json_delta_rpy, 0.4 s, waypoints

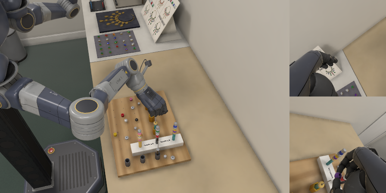R 571 -213 175, 5 0 -100, 67 -74 3, 3, tips 18 33 106, 18 59 108, 7 44 65, -10 41 58, -21 40 53. L 505 338 417, 0 0 -100, -100 0 0, 96, tips 15 12 123, 21 -106 124, 4 -106 125, -13 -107 122, -28 -104 102. Base. Camera 390 -814 974, 15 65 -74, 97 -23 -1

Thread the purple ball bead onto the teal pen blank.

{"right": {"position": {"x": -0.8, "y": 0.0, "z": -3.1}, "rotation": {"roll": -0.1, "pitch": 0.2, "yaw": 0.0}, "grip": 0.00, "thumb": {"thumb_x": 0.2, "thumb_y": 2.5, "thumb_z": -1.3}, "index": {"index_x": 0.6, "index_y": -4.3, "index_z": -2.0}, "middle": {"middle_x": 0.0, "middle_y": 0.0, "middle_z": -0.3}, "ring": {"ring_x": 0.1, "ring_y": -0.2, "ring_z": 0.2}, "little": {"little_x": 0.6, "little_y": 0.1, "little_z": -0.1}}, "left": {"position": {"x": 0.5, "y": 0.4, "z": -0.5}}, "base": {"forward": 0.1, "left": 0.1, "turn_left": 0.0}}
